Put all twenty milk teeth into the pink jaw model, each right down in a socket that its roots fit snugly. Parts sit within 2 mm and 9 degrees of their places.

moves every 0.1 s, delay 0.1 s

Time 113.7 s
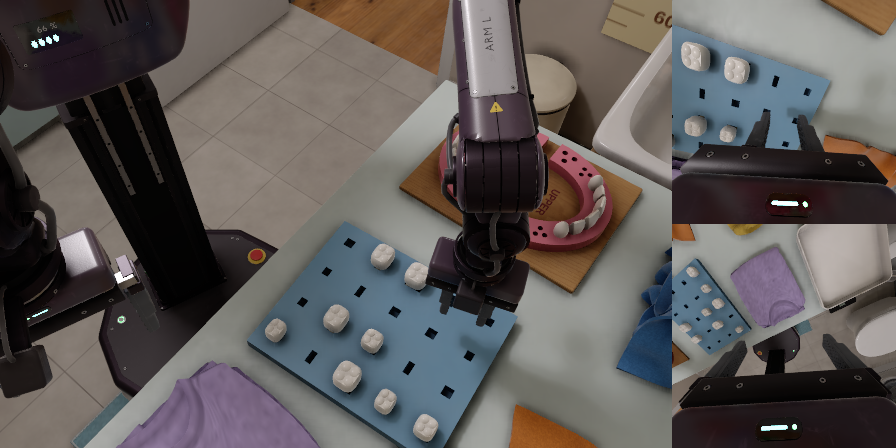C555 R442629303501600500413501450110e376549324 L536691340500600500593500462039e537596407

L460507458500510501500
L465506462500509501500
L473505471500507500500
L482505480500505500500
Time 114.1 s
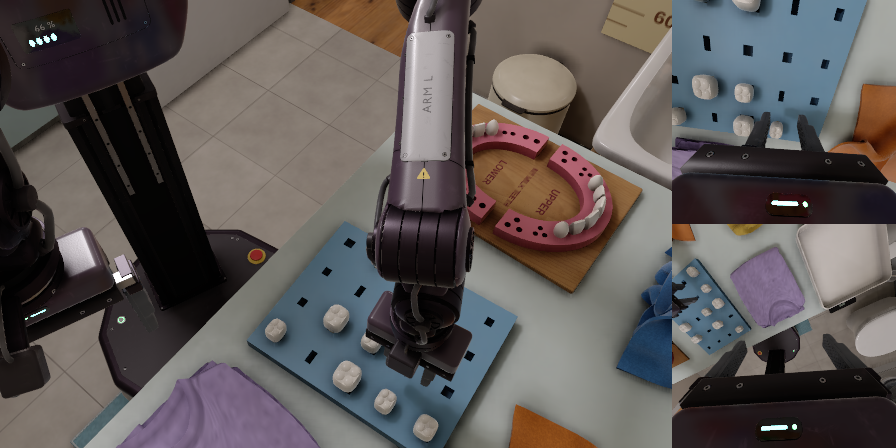C555 R442629303501600500413501450110e376549324 L518693322500600501586500448039e526598389

L492504488499503500500
L499503494
hold
hold
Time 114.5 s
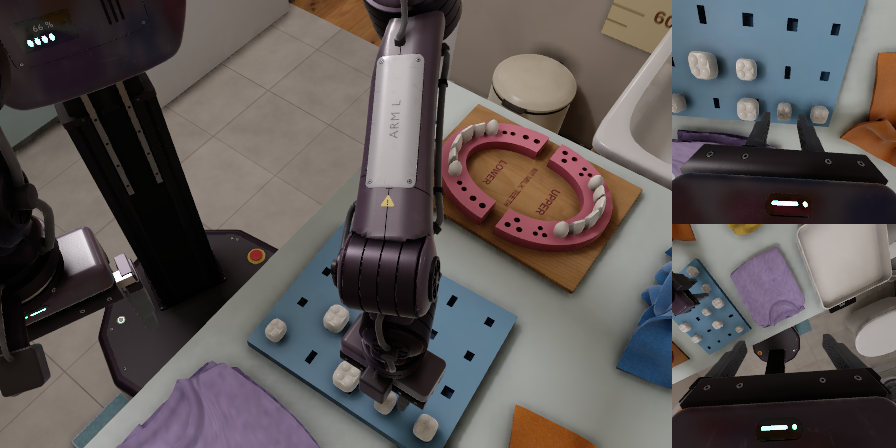C555 R442629303501600500413501450110e377549324 L512693316500600500583500444039e521599384

L501502498
L500505498
L500511498
L500517499
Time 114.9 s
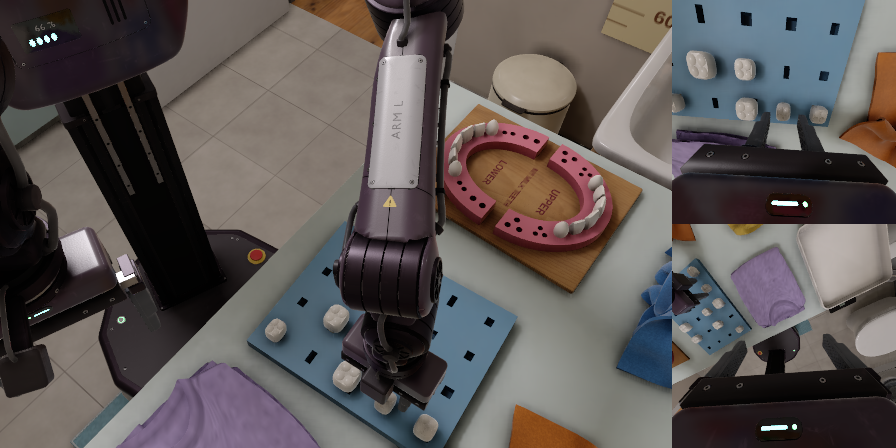C555 R442629303501600500413501450110e376549324 L512694316500600500583500444039e521599384

L501519499
L502517498
L502514498
L501510498
